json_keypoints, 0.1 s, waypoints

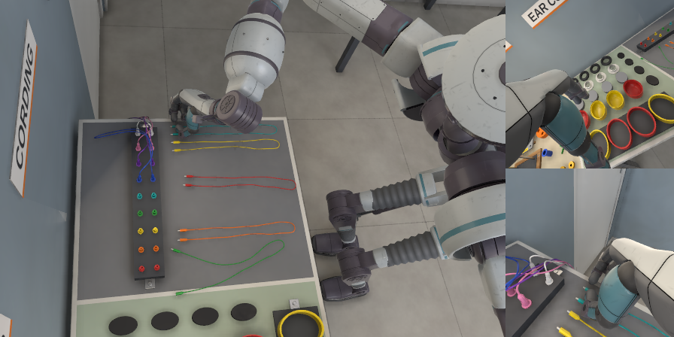R 741 -229 4, 41 11 -91, 26 -97 0, 2, tips 24 42 133, 27 75 136, 9 54 93. L 435 518 252, 0 0 -100, -100 0 0, 119, tips 21 14 152, 30 -130 154, 6 -130 154. Base. Camera 805 437 1068, -22 -44 -87, -98 11 19
{"right": {"points": [692.1, -242.3, 112.8, 737.9, -218.3, 4.0, 743.6, -239.9, 3.9], "thumb": [24.0, 42.0, 133.1], "index": [27.1, 75.0, 135.6], "middle": [8.7, 54.3, 92.8]}, "left": {"points": [435.2, 517.7, 372.4, 365.7, 517.8, 252.4, 504.7, 517.7, 252.4], "thumb": [21.4, 13.6, 151.9], "index": [29.9, -129.6, 153.6], "middle": [5.8, -130.1, 154.5]}, "base": [0.0, 0.0, 0.000]}

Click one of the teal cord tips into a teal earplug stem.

{"right": {"points": [692.2, -240.9, 107.1, 737.7, -218.3, -2.1, 742.9, -238.2, -2.1], "thumb": [24.0, 47.0, 133.1], "index": [27.1, 70.0, 135.6], "middle": [8.7, 54.3, 92.9]}, "left": {"points": [435.1, 517.8, 372.4, 365.6, 517.9, 252.4, 504.6, 517.8, 252.5]}, "base": [-0.3, -0.4, 0.000]}
